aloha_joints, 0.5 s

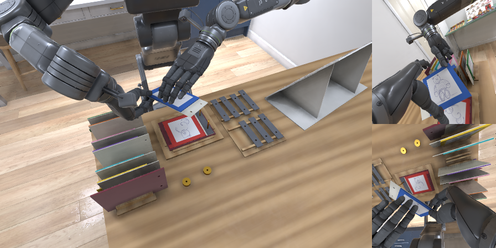R joints 75 37 -71 71 -72 99 -96, 465 -149 180, -62 71 -34, 23 -26 -94, 0, tips 15 40 124, 25 54 125, 7 53 124, -10 43 56, -22 42 51. L joints 84 31 -95 109 44 -34 53, 466 -65 179, 14 -34 -93, -62 70 -35, 96, tips 15 31 111, 21 -124 112, 4 -125 113, -13 -126 109, -29 -121 88. Torso joints 325. Base. Camera 870 -165 556, -59 18 -79, 30 96 0
[1.469, 0.542, -1.664, 1.898, 0.761, -0.586, 0.931, 1.00, 0.015, 0.031, 0.111, 0.021, -0.124, 0.112, 0.004, -0.125, 0.113, -0.013, -0.126, 0.109, -0.029, -0.121, 0.088, 1.308, 0.653, -1.232, 1.239, -1.265, 1.733, -1.680, 0.00, 0.015, 0.040, 0.124, 0.025, 0.054, 0.125, 0.007, 0.053, 0.124, -0.010, 0.043, 0.056, -0.022, 0.042, 0.051, 0.325, 0.000, 0.000, 0.000]

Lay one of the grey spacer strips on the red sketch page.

[1.395, 0.509, -1.667, 1.824, 0.728, -0.518, 0.918, 1.00, 0.015, 0.027, 0.114, 0.021, -0.118, 0.116, 0.004, -0.119, 0.118, -0.013, -0.119, 0.114, -0.028, -0.116, 0.093, 1.308, 0.654, -1.231, 1.241, -1.264, 1.733, -1.680, 0.00, 0.018, 0.063, 0.113, 0.021, 0.043, 0.120, 0.005, 0.043, 0.119, -0.010, 0.042, 0.056, -0.021, 0.042, 0.050, 0.325, 0.000, 0.000, 0.001]
